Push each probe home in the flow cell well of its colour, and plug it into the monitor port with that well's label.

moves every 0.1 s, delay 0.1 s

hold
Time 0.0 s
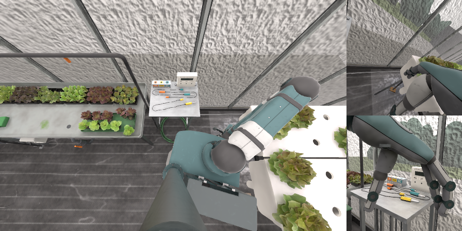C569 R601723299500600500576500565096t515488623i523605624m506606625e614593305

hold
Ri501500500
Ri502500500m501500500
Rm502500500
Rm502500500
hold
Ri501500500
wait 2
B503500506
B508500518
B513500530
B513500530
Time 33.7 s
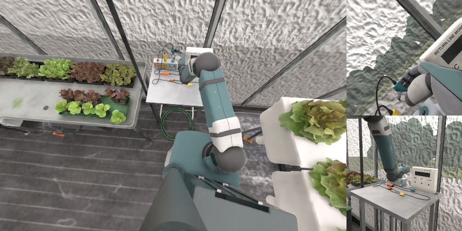C569 R502661432424500565565494576016t515532624i524563625m506563625e534591331

hold
hold
hold
R501503500t504535483i497482493m500483492
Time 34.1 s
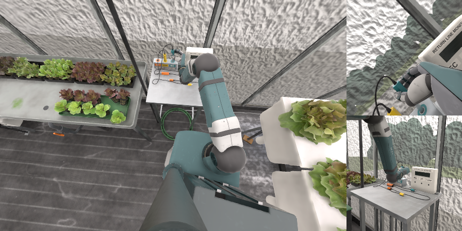C569 R502662432424500565565494576016t515532624i524563625m506562625e534592331

R501507500t505540479i497479492m499481491
R500510500t505541478i497478491m499480490
R500511500
R500513499
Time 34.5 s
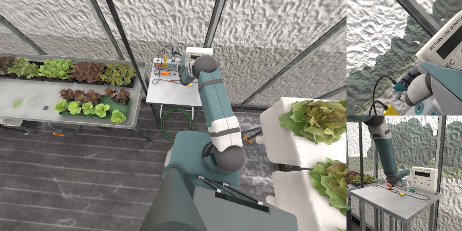C569 R502665432424500565565494576015t516532624i523562625m509561624e534594332

R501516500
R500518500
R500519500
R500522499
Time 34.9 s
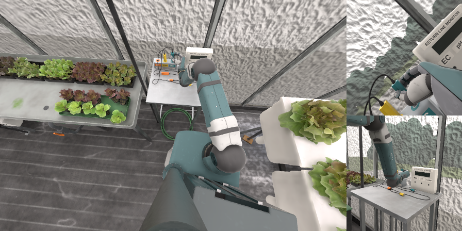C569 R502669433424499565565494576015t519532624i524562625m511561624e534599334

R500518500t502541478i496480492
R500514499
R500514499
hold
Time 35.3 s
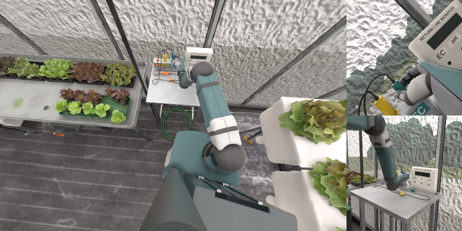C569 R502673433424498565565493576015t520533624i523562625m511561624e533603334

R500513500
hold
hold
R501504500t499522492i499489497m496490496
R501498500t499500500i500499500m500499500
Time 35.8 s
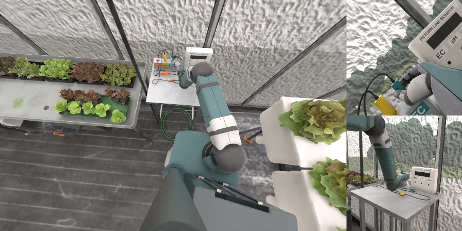C569 R502673433424498565565493576015t521533624i523562625m511562624e533604335

R500497500t500498500i500502500m501502500
R501497499t501497500i500504500m502504500
R507495493500501500500t500493500i500508500m500508500
R514494485499502498500t498497500i500503500m499502500
